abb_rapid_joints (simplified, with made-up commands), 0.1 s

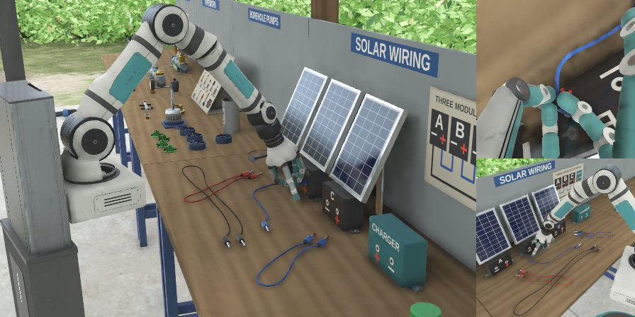R joints 2 35 105 -21 17 34, 681 -48 48, 39 -13 -91, 87 -26 41, 6, tips 0 -13 144, 99 -32 140, 11 0 141, -8 -1 139, -100 -33 140. Torso joints 679. Base. Camera -403 -1512 719, 49 82 -31, 85 -52 -3
MoveAbsJ [2.0,35.1,105.1,-21.5,17.5,33.7], v10, fine, tool0;
g_MoveTo 5.7;
Set_thumb [0.0,-12.9,143.7];
Set_index [98.8,-32.3,140.0];
Set_middle [11.1,0.2,140.6];
Set_ring [-8.5,-0.6,139.3];
Set_little [-99.8,-32.5,139.8];
Set_torso [678.7];
Set_base [0.0,0.0,0.0];

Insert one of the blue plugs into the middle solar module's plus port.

MoveAbsJ [2.3,36.2,103.0,-20.9,17.6,32.9], v100, fine, tool0;
g_MoveTo 7.1;
Set_thumb [0.0,-10.4,143.3];
Set_index [104.1,-33.9,137.1];
Set_middle [6.9,9.4,143.8];
Set_ring [-6.6,9.3,143.9];
Set_little [-105.7,-34.5,135.1];
Set_base [-0.1,0.0,0.0];
